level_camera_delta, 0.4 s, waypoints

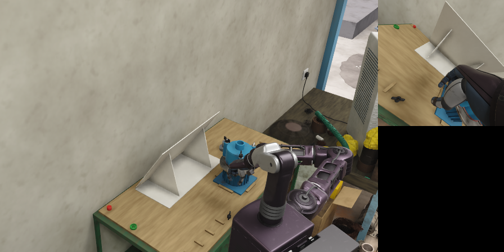R 234 1076 1268, 0 100 0, -80 1 60, 15, tips 12 20 105, 13 58 106, 5 36 62, -9 34 56, -19 33 49. Base. Camera 1238, 2 54 84, 100 -5 0

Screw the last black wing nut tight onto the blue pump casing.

R486606444499455500499t500500500i500500500m499500500r500500499l501500500 B500500500
